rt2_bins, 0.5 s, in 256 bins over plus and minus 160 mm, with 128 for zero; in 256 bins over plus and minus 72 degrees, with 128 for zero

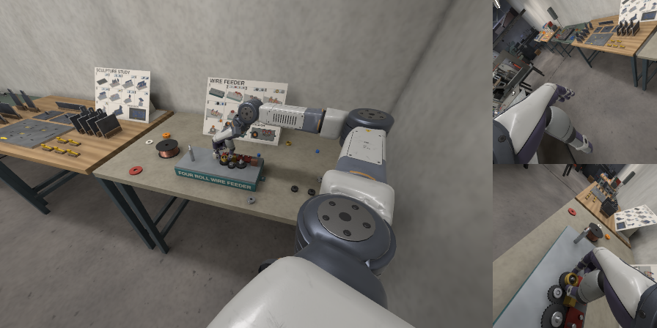R 498 -476 80, 0 1 -100, 94 34 0, 13, tips 15 27 124, 15 65 125, 6 45 62, -10 43 56, -22 42 51. L 514 366 574, 0 0 -100, -100 0 0, 96, tips 15 12 123, 21 -106 124, 4 -106 125, -13 -107 122, -28 -104 102. Base. Head -55 40. Camera 99 -70 508, 45 -63 -64, -81 -58 0

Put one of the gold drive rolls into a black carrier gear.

0 128 128 123 128 128 128 255 128 128 128 128 128 128 128 128 128 128 128 128 128 128 128 128 128 128 128 128 128 0 128 128 128 128 128 128 128 128 128 128 128 128 128 128 128 128 128 128 128 128
